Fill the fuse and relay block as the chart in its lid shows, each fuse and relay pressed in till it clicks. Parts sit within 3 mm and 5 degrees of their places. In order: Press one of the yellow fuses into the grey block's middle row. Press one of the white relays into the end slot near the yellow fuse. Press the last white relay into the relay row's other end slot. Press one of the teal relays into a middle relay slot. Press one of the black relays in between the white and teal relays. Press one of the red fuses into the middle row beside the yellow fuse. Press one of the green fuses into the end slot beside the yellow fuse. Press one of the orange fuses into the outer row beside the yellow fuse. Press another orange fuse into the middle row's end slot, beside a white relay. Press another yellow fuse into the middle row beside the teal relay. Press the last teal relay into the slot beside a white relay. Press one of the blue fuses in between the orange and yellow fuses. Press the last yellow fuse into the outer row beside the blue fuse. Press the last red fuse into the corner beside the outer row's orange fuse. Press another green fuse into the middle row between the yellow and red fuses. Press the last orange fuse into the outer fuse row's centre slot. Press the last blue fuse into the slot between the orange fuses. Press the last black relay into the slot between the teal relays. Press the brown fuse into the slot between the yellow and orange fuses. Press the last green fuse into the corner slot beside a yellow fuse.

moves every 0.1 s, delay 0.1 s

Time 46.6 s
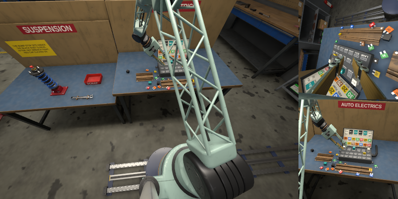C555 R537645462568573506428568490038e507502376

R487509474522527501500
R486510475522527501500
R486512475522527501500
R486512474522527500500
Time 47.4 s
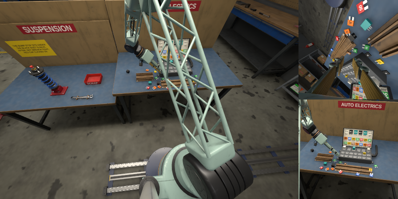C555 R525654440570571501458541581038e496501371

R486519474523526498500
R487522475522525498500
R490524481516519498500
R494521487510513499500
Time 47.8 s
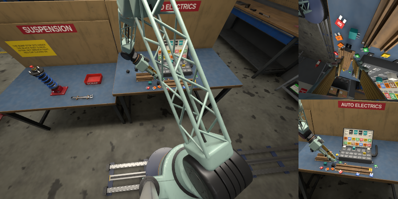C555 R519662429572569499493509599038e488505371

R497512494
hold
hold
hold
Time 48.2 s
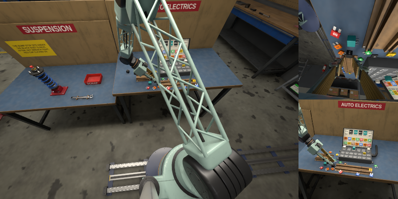C555 R518667425573568497504500600038e485510372

R501501501500501500500
R501503502500502500500
R500509501
R500514500
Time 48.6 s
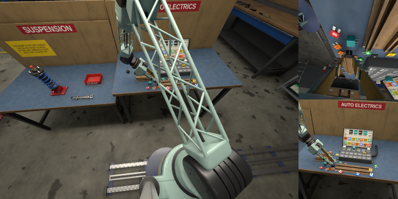C555 R518668426573568496506500600038e485510373

R500516500
R500515501
R500508500
hold
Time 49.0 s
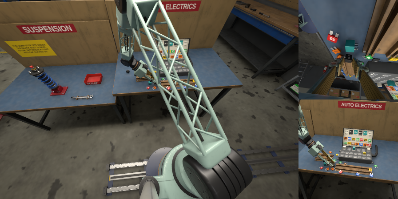C555 R518674426573568495506500600038e484515376

hold
R500500500500500500479
hold
hold
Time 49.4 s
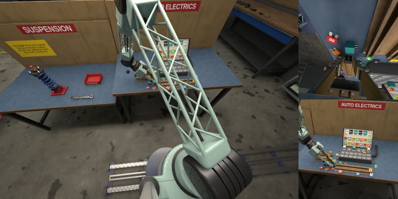C555 R518675426573568495506500600037e484516376

hold
hold
hold
hold
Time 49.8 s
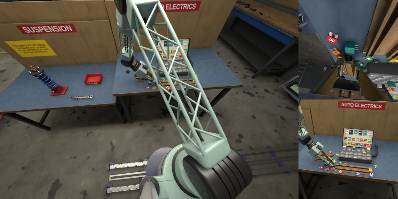C555 R518675426573568495506500600026e484516376

hold
R500493500
R500486501
R500477502500498501500
R502471505497495502500
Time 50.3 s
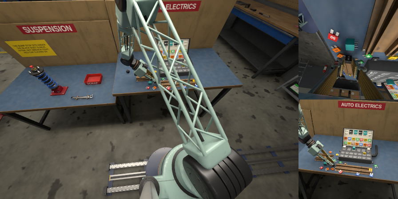C555 R518671426573568496506500600026e485514375

R505465512490488502500
R508463520482480503500
R509469525478476502500
R509477526477475501500
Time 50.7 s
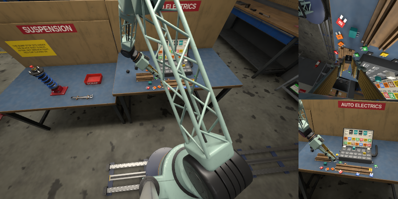C555 R520656432570571499483518597026e491502370

R509484526477474500500
R510489525477473499500
R509491525477472500500
R509493526477472500500
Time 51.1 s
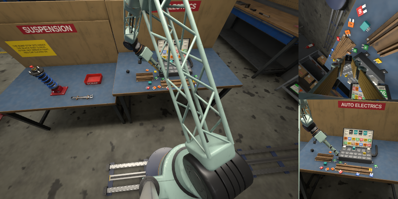C555 R524649443569572500450548572026e497500371

R509494525477473500500
R509496526477472499500
R509497526477471499500
R510498526476471499500
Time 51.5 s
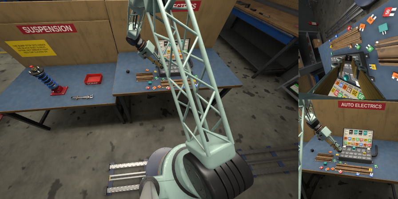C555 R528647454568573501429566525026e501502374

R510499526476471499500
R510501526476471499500
R510502525477471498500
R509502526477471498500
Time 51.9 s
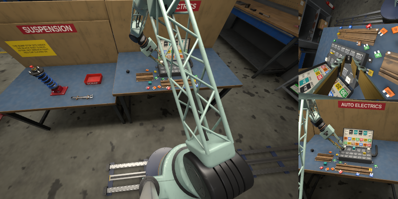C555 R533647465568574502430565470026e504506378

R508503526476471498500
R509505526476471498500
R510506526476471498500
R510508525476471498500
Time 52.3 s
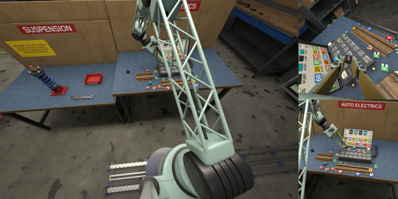C555 R536648476568573503454546424026e507513383

R509510525477471498500
R509512525477471497500
R509514523479473497500
R507517518484480498500
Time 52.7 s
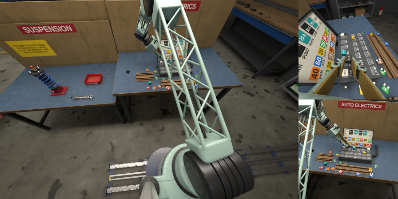C555 R540653487568573504492513401026e509521389

R504516511490487499500
R501509505496493499500
R500502501
hold
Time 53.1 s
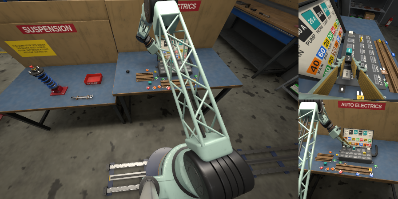C555 R542658491569573505508500400026e510529393

hold
R499502500
R499504500
R499505500
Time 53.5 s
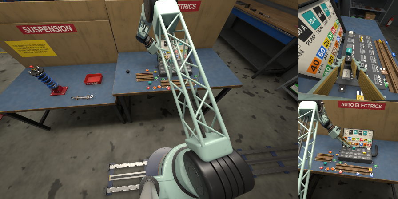C555 R542658491568573506508500400026e510528393

R500504500
R500505500
R500507500
hold
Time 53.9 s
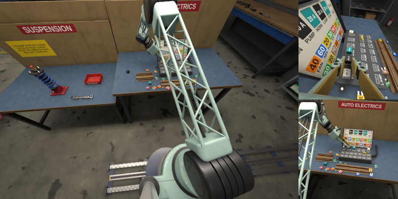C555 R542660491569573506508501400026e510529393

hold
hold
hold
R501505500499500502500
R501508500499500503500
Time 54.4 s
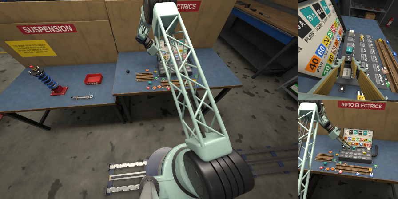C555 R542660491569572506508500400026e509530394

R501515500500500504500
R501522500500500504500
R501522500499500504500
R501517500
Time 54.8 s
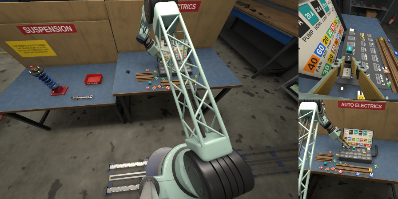C555 R542662491567574507509501400026e510530394

R501510500500500502500
R500502500500500500500
R500500500500500499500
hold
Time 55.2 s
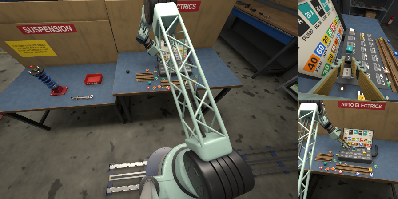C555 R542662491567574506508500400026e510530394

hold
R500500500500500499510
R500500500500500499508
hold
hold
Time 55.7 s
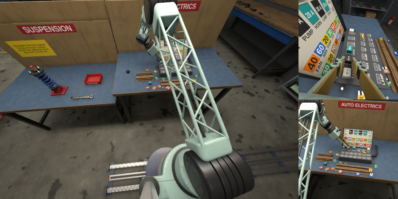C555 R542662491568573506508500400035e510530394

R499499500
R498495500
R496489499
R496480497
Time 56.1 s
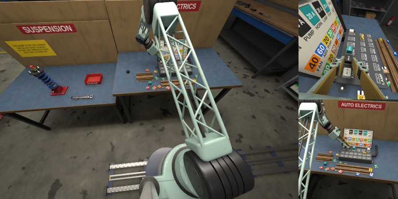C555 R541661491568573506508500400035e509530394

R495472494500501502500
R491464485500503505500
R486461473501505508503
R479465461502507511500
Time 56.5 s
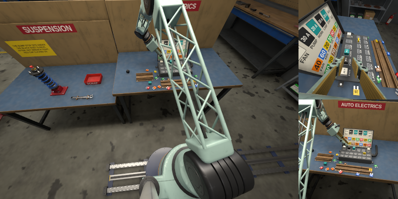C555 R538648486565576505506502400035e510520389

R475474452501509514500
R473485447501511516500
R472492445501511517500
R471499443500511518500
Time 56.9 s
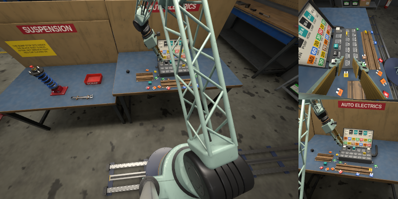C555 R527638466550587503494507400038e512498374

R471505443500511518500
R472512444500511518500
R473516445500511518500
R474521447499511518500
